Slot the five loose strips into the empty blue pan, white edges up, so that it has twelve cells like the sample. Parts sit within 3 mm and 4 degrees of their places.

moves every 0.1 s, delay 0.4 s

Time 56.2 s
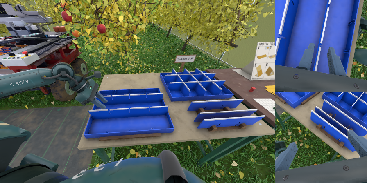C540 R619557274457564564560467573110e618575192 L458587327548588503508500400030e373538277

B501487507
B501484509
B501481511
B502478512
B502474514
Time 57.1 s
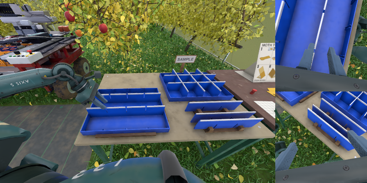C540 R619557274457564564560467573110e620575193 L458587327548588503508500400030e375538276

B503464520
B503462521
B503462522
B503461522
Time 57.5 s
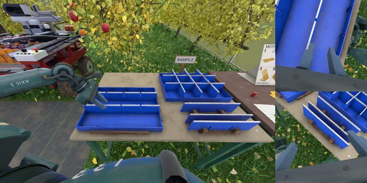C540 R619557274457564564560467573110e620575193 L458587327548588503508500400030e375538276

B504461521
B504461522
B503462522
B503463521
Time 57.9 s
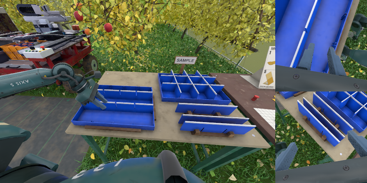C540 R619557274457564564560467573110e620575193 L458587327548588503508500400030e375538275

B503464519
B503466519
B503468518
B502470517
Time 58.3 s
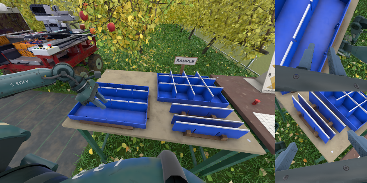C540 R619557274457564564560467573110e620575193 L458587327548588503508500400030e375538276

B502472516
B502475514
B502477512
B501481511
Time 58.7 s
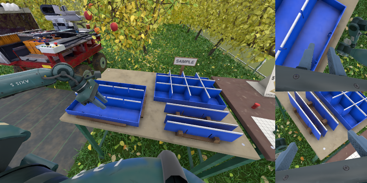C540 R619557274457564564560467573110e620575193 L458587327548588503508500400030e375538276

B501485509
B501488507
B501491505
B500495503
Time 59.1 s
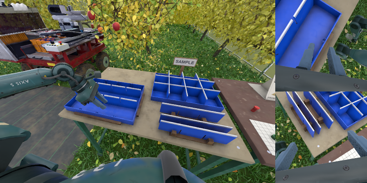C540 R619557274457564564560467573110e619575192 L458587327548588503508500400030e374538276

hold
hold
hold
hold
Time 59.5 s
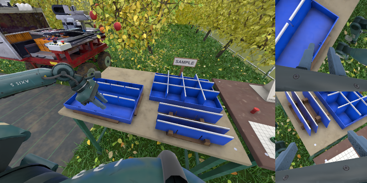C540 R619557274457564564560467573110e618575192 L458587327548588503508500400030e373538277

L512499498500501500500
L526498496500503500500
L540498494500505501500
L550497492500505501500
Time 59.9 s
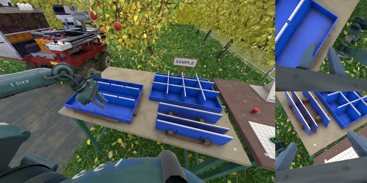C540 R619557274457564564560467573110e618575192 L458587327548588503508500400030e373538277

L554497491500505501500
L555497491500506501500e538504545
L554497492500506501500e541501542
L555497491500506501500e547500540
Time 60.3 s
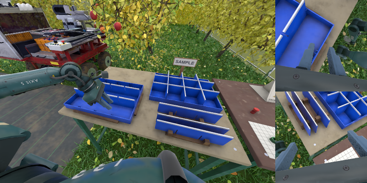C540 R619557274457564564560467573110e618575192 L471587325547588501503499400030e381540290

L555497491500506500500e550501535
L555497492501506500500e550500530
L555496492501505500500e555497526
L555497491500505501500
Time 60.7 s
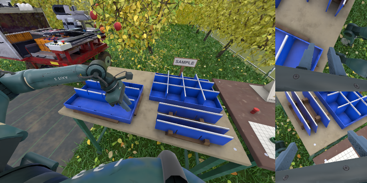C540 R619557274457564564560467573110e618575192 L495585321545589497494499400030e399541309

L555497492500506501500
L554498492501506500500
L552501492501505500500
L549504492500505500500
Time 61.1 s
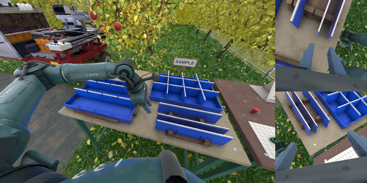C540 R619557274457564564560467573110e618575192 L519584317544590493486500401030e423540320

L542508493500504500500
L533512495501503500500
L524515496
L517516497
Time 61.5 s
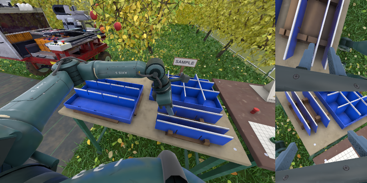C540 R619557274457564564560467573110e618575192 L542584313542590490477499403030e447540324

L509511499
hold
hold
hold
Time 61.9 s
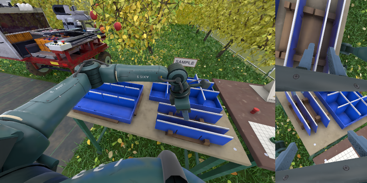C540 R619557274457564564560467573110e618575192 L555589311541591489474500404030e458543322

hold
L504509499
L508518497499501500500
L510523496
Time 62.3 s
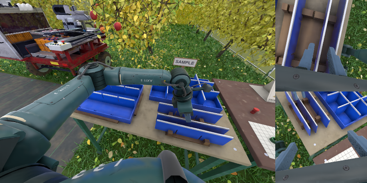C540 R619557274457564564560467573110e618575192 L557591311541590489474500403030e459544322

L511524496
L510522497
L508518498
L504511499
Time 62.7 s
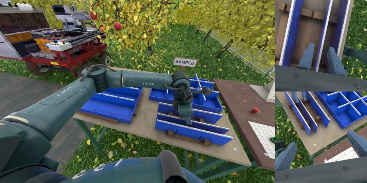C540 R619557274457564564560467573110e618575192 L559597310541590487473499404030e461547321

hold
hold
L500499500500500500470
hold
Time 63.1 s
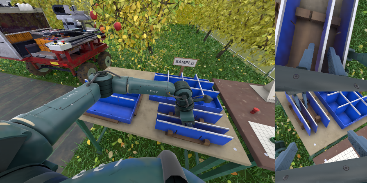C540 R619557274457564564560467573110e618575192 L563605309541590487473499404030e465551319

hold
hold
hold
hold
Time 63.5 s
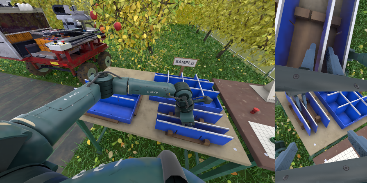C540 R619557274457564564560467573110e618575192 L563605309541590487473499404015e465551319

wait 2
L500488500
L500475500
L498465501500499500500
L495460503500497500500
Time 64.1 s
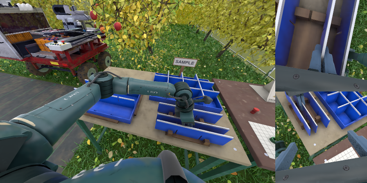C540 R619557274457564564560467573110e618575192 L563605309541590488473499404004e465551319

L487461508500494500500
L478465513500491500500
L468473518500488500500e467480507
L461479522500485500500e460485506
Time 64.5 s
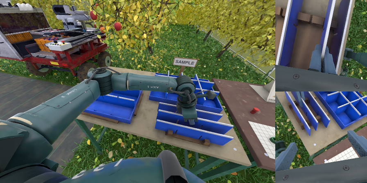C540 R619557274457564564560467573110e618575192 L562594309541590488474499403004e464544321

L456486525500483500500e455491503
L455492526500482500500e454495500
L454497526500482501500e455495497
L454499526500482501500
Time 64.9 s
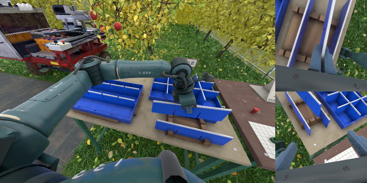C540 R619557274457563564560467573110e618575192 L551580315543590495489500401004e450536323

L454498526500482500500
L453498526500481500500
L453499526499481501500
L453499526499482501500
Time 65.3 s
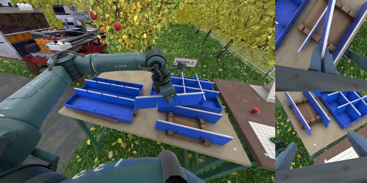C540 R619557274457564564560467573110e618575192 L531576327543590507516500401004e431534322

L452499526500482500500
L452499526501482500500
L453499526500481501500e470497483
L453499526500481501500e473497483
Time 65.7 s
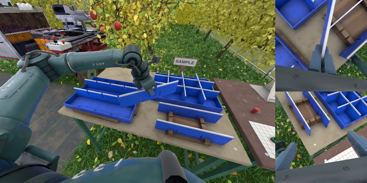C540 R619557274457563564560467573110e618575192 L511575338539590518543499410004e414534317

L452499526500482500500e475498482
L451500526500482500500
L452499526500481500500
L453498525500481501500
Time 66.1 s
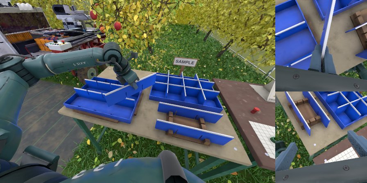C540 R619557274457563564560467573110e618575192 L491575349532590528566500425004e400534310

L453501525500482501500
L454504524501483500500
L460508521500485500500
L469511516500488501500
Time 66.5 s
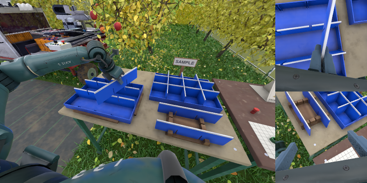C540 R619557274457564564560467573110e618575192 L469575360523590536584500446004e391535302

L480516511500492501500
L489518506501495500500
L495511502
hold
